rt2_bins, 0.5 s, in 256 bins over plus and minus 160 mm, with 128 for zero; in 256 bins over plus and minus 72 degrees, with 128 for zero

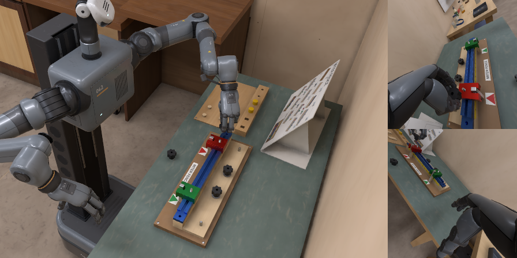R 339 -420 182, 0 -1 -100, 91 42 0, 96, tips 17 -13 122, 29 106 123, 6 107 125, -18 107 121. L 517 158 150, -1 1 -100, -66 75 1, 27, tips 17 -24 123, 25 -68 124, 6 -68 125, -14 -42 57. Camera 907 -858 1179, -32 64 -70, 86 50 6

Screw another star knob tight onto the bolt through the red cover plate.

0 128 128 128 128 128 128 0 128 128 128 128 128 128 128 128 128 128 128 128 129 109 117 128 128 134 222 128 128 128 128 128 128 128 128 128 128 128 128
